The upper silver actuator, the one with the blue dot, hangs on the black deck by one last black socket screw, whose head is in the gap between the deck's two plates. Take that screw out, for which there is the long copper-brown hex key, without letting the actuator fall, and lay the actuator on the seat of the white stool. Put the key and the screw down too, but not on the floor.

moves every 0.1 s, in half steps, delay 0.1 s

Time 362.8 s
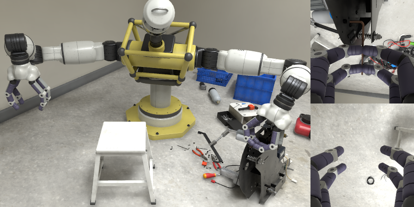C529 R334679560500600500600500499105t529435734i529565735m471565735r471435735e302646661 L626705508464593491563517424000t529510709i529491709m471490709r471510709e709646619

R569494487500494486500t500512500i500488500m500488500r500512500e504466496 L497466503
R607490483500492480500t500512500i500488500m500488500r500512500e508446492 L496446504
R627488478500492475500t500503499i500496499m500496499r500504499e514456477 L494440506
R639490475499492470500t500512498i500483497m500483497r500517497e516486467 L496440504501502499500
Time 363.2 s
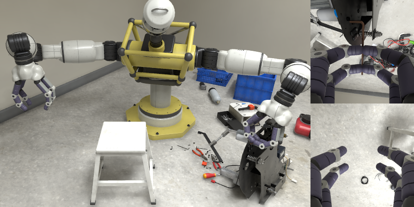C529 R347678558507600500600493502084t529445735i529555735m471555735r471444735e303639660 L626698508464593491563517424000t529510709i529491709m471490709r471510709e709645619

R643492473499492467500t500505500i500492499m500492499r500508499e517508460 L497444506500506497500
R640492476499490467500t500514498i500479496m500479496r500520496e520512455 L504458507499516493500
R640488476497490469500t500496501i500506501m500506501r500494501e520512458 L508472508496528490500
R643490476499490467500i500509502m500509502r500491502e523516455 L514488509496536487500
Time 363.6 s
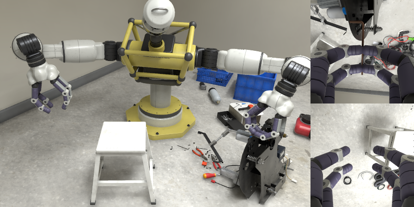C529 R380676553528596501596472509056t529457733i529538732m471538732r471461732e308638649 L626687510466594492557514419000t529510709i529491709m471490709r471510709e707641616

R640492476499492467500e524520453 L518498510494540486500
R643490476499492467500r500496501e527524451 L520498511494544483500
R641496478497492469500e527524453 L518500513494544483500
R643498482499492470500 L517500511494542483500
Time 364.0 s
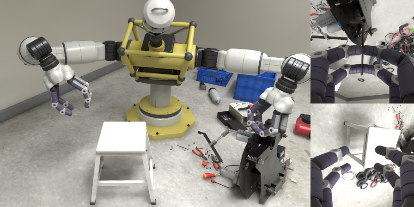C529 R409674548546589504588454514075t529449734i529550735m471550735r471450735e315641638 L630686512474597497532505405000t529510709i529491709m471490709r471510709e705640614

R643500487499492470500 L518498513493542482500
R643506493499492473500 L518502513493542482500
R641512495499494473500 L521506513494542483500
R644510497499494473500 L523508511494542483500e503492506
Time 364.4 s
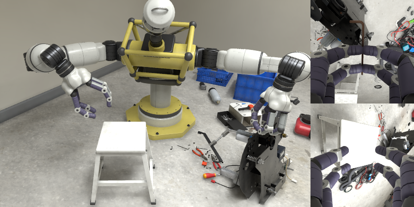C529 R439674546559580507578441520075t529449734i529550735m471550735r471450735e322647627 L634686515485599498502498400000t529510709i529491709m471490709r471510709e705640613

R644512497499494473500 L520510511493542484500e503496506
R641512497497494475500 L521512513493542484500e504502507
R641512497497494475500 L521516513494542483500e506508508
R644512497499494473500 L521516513493542484500e508502514
